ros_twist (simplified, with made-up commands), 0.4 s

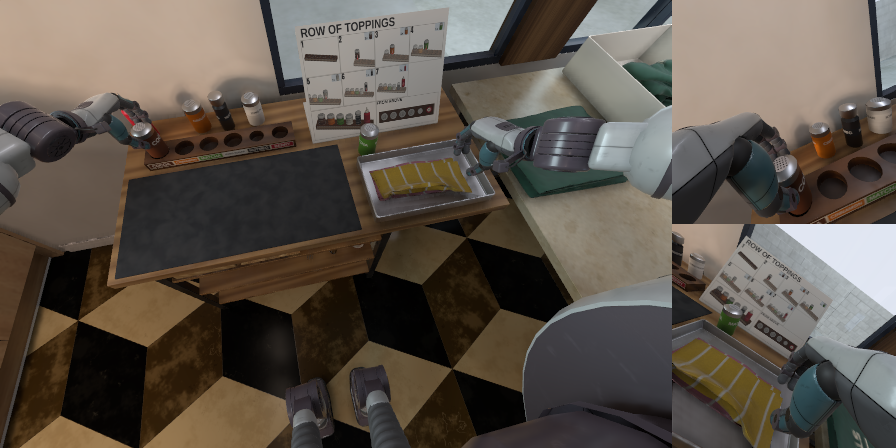R 555 -447 862, 14 -1 -99, 99 1 14, 42, tips 22 27 153, 33 89 154, 9 89 154. L 825 382 873, 26 -20 -95, -97 -1 -26, 48, tips 22 -22 153, 34 -92 154, 9 -90 154. Base. Camera 177 -13 1420, 43 -9 -90, -21 -98 0

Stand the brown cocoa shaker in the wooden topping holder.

right_twist: {linear: {x: 0.000, y: 0.000, z: 0.000}, angular: {x: 0.00, y: 0.00, z: 0.00}}
right_gripper: {position: 0.042}
right_thumb: {thumb_x: 0.000, thumb_y: 0.000, thumb_z: 0.000}
right_index: {index_x: 0.000, index_y: 0.000, index_z: 0.000}
right_middle: {middle_x: 0.000, middle_y: 0.000, middle_z: 0.000}
left_twist: {linear: {x: 0.000, y: 0.000, z: -0.017}, angular: {x: 0.00, y: 0.00, z: 0.00}}
left_gripper: {position: 0.033}
left_thumb: {thumb_x: 0.000, thumb_y: 0.000, thumb_z: 0.000}
left_index: {index_x: 0.000, index_y: 0.000, index_z: 0.000}
left_middle: {middle_x: 0.000, middle_y: 0.000, middle_z: 0.000}
cmd_vel: {linear: {x: 0.000, y: 0.000}, angular: {z: 0.000}}
